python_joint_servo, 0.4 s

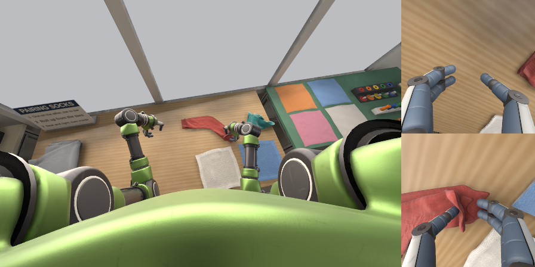R joints 13 -15 111 36 -68 124, 429 -231 820, 7 5 -100, -79 -61 -8, 33, tips 0 -25 145, 12 24 146, -12 24 146. L joints 13 -2 113 39 -98 114, 462 243 901, 0 1 -100, 45 -89 -1, 45, tips 0 32 145, 12 -31 146, -12 -31 146. Torso joints 670. Base. Head -5 66. Camera 91 -5 1653, 41 -4 -91, -9 -100 0
right.servo_j([0.227, -0.260, 1.929, 0.628, -1.184, 2.163])
right.gripper.move(0.033)
right.move_thumb(0.000, -0.025, 0.145)
right.move_index(0.012, 0.024, 0.146)
right.move_middle(-0.012, 0.024, 0.146)
left.servo_j([0.234, -0.032, 1.973, 0.675, -1.707, 1.984])
left.gripper.move(0.045)
left.move_thumb(0.000, 0.032, 0.145)
left.move_index(0.012, -0.031, 0.146)
left.move_middle(-0.012, -0.031, 0.146)
torso.move(0.670)
base.move(0.000, 0.000, 0.000)
head.move(-0.087, 1.150)

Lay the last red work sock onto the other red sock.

right.servo_j([0.214, -0.253, 1.917, 0.627, -1.171, 2.170])
right.gripper.move(0.019)
right.move_thumb(0.000, -0.020, 0.145)
right.move_index(0.012, 0.016, 0.146)
right.move_middle(-0.012, 0.017, 0.146)
left.gripper.move(0.046)
left.move_thumb(0.000, 0.031, 0.145)
head.move(-0.086, 1.150)
